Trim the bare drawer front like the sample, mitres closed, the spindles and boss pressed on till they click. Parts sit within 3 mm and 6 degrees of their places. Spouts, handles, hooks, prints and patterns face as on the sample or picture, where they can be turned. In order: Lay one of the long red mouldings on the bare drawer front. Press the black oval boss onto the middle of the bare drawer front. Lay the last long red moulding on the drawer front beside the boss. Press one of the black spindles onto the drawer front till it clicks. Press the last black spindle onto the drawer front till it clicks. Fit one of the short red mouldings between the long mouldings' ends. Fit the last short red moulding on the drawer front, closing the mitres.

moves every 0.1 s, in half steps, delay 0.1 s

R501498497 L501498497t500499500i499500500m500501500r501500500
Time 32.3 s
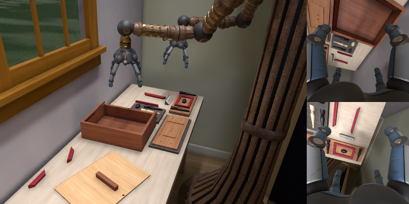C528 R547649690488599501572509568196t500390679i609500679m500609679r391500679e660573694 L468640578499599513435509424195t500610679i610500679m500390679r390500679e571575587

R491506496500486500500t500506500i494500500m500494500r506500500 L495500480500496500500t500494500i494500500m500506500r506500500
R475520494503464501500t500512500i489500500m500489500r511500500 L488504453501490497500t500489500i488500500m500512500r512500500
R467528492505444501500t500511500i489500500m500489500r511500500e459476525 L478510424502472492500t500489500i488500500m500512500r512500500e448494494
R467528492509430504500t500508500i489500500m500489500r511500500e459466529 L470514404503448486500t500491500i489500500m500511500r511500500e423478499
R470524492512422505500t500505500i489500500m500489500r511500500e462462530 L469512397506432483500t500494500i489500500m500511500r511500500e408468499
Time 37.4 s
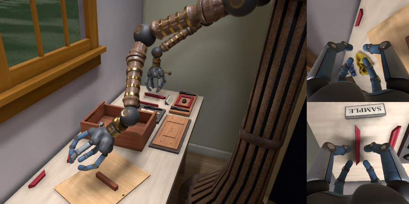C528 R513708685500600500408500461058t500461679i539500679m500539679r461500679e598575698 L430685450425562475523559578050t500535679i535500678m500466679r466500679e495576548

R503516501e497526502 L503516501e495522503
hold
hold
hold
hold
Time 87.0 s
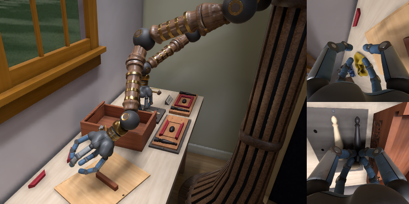C528 R491709605497599489411492455025t500478676i519500676m504523677r475496678e572594665 L430687450426562475523559578050t500535679i535500678m500466679r466500679e495579549

R502512499m496508502r493504501e490500487
R501508502t500497501m499504501r496502501e494504490
Re496504493
R501500502
L503496501
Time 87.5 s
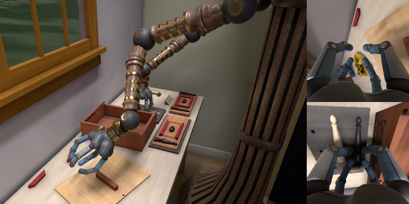C528 R491712605497599489411492455042t500470679i531500679m500531679r469500679e571594664 L430687450426562475523559578050t500535679i535500678m500466679r466500679e495579549

Rr501500500
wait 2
R504508500504498500500t500505500i495500500m500495500r505500500
R506516499507498500500
R504512500506498499500t500505500i495500500m500498500r505500500
R504506500t500505500i501500500m499500500r499501500
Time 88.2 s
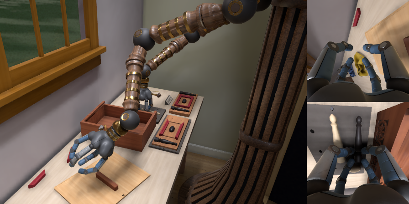C528 R491714605497600493412494454036t500474679i527501679m502529680r471499679e570594662 L430687450426562475523559578050t500535679i535500678m500466679r466500679e495579549

R504506500500500500500t500505500m498500499
Rt500503500
Rt500502498i493499497m498492497r507501497
R503506498500500500500t500505497i487498495m498486495r513501495
Rt500508495i484498493m498483492r516501493
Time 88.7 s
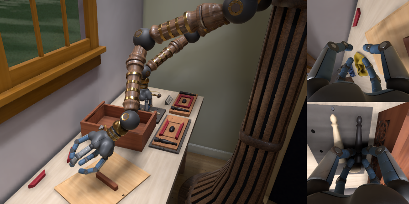C528 R491714605497600494412495454033t500477679i526502678m502529679r472499678e569595662 L431687450425562475523559578050t500535679i535500678m500466679r466500679e495579549

Ri489498495m498485493r514502494
Rm496487494r512504495
Ri491497496m495489495r510506495
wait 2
R503500498
R503496498i491496496m494489495r510507495
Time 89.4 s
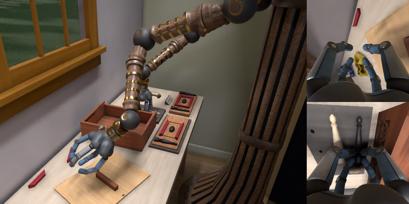C528 R491714605497600494412495453028t500478678i523502677m504526678r475496677e569595662 L430687450426562475523559578050t500535679i535500678m500466679r466500679e495579549

R503492498
R503488501t500505498i495495498m493493497r507507497
R503490501r507508497
R503494501i495494498
Rm493492497
